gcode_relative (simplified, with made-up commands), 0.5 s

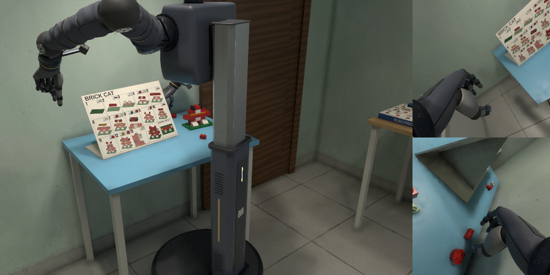R 543 -373 65, 23 -7 -97, 28 96 0, 32, tips 15 15 124, 15 79 125, 7 44 74, -10 40 66, -21 39 59. L 291 449 373, 0 0 -100, -94 34 0, 31, tips 15 -15 124, 15 -78 125, 6 -43 74, -10 -40 66, -21 -40 59. Base. Camera -778 1125 722, 52 -76 -39, -82 -57 -1

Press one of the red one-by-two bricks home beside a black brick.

T1 G91 G1 X4.9 Y0.4 Z-14.0 A-0.2 B-0.4 C-2.4 S31.8
T2 G91 G1 X0.0 Y0.0 Z0.0 A0.0 B0.0 C0.0 S30.8
